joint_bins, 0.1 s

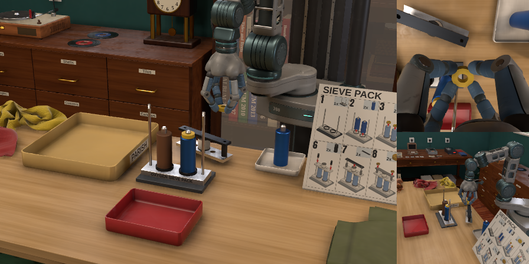R joints 18 -18 -10 127 1 62 -56, 482 -54 201, 1 -1 -100, 56 83 0, 31, tips 0 -25 156, 25 0 157, 0 25 157, -25 0 157. Torso joints 588. Base. Camera 1859 668 777, -79 -46 -39, -51 86 1

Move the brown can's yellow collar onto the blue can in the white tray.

118 124 115 142 128 127 142 26 128 128 128 128 128 128 128 128 128 128 128 128 128 128 128 128
